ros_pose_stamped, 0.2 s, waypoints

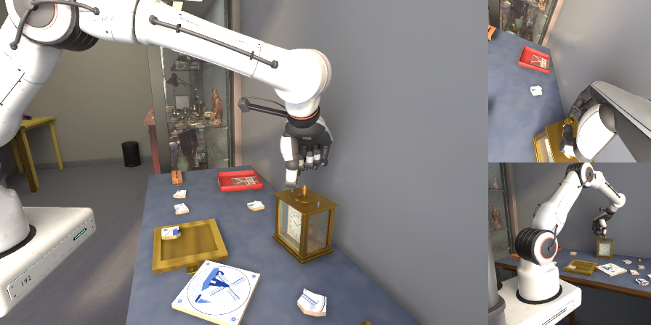R 730 165 155, -1 0 -100, 32 95 0, 7, tips 24 45 155, 25 85 157, 9 62 96, -14 59 85, -31 57 77. Base. Camera 627 -439 398, -4 95 -30, 100 4 -1
pose: {position: {x: 0.7296, y: 0.1650, z: 0.1545}, orientation: {x: -0.161, y: -0.987, z: 0.000, w: 0.006}}
gripper: {position: 0.0073}
thumb: {thumb_x: 0.0243, thumb_y: 0.0451, thumb_z: 0.1547}
index: {index_x: 0.0251, index_y: 0.0855, index_z: 0.1569}
middle: {middle_x: 0.0092, middle_y: 0.0618, middle_z: 0.0962}
ring: {ring_x: -0.0144, ring_y: 0.0585, ring_z: 0.0852}
little: {little_x: -0.0306, little_y: 0.0570, little_z: 0.0775}
base: {forward: 0.0000, left: 0.0000, turn_left: 0.000}

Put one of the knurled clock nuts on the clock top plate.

pose: {position: {x: 0.7301, y: 0.1648, z: 0.1421}, orientation: {x: -0.167, y: -0.986, z: -0.001, w: 0.005}}
gripper: {position: 0.0035}
thumb: {thumb_x: 0.0245, thumb_y: 0.0480, thumb_z: 0.1538}
index: {index_x: 0.0252, index_y: 0.0832, index_z: 0.1558}
middle: {middle_x: 0.0092, middle_y: 0.0619, middle_z: 0.0964}
ring: {ring_x: -0.0145, ring_y: 0.0585, ring_z: 0.0852}
little: {little_x: -0.0299, little_y: 0.0571, little_z: 0.0776}
base: {forward: -0.0006, left: 0.0002, turn_left: 0.000}
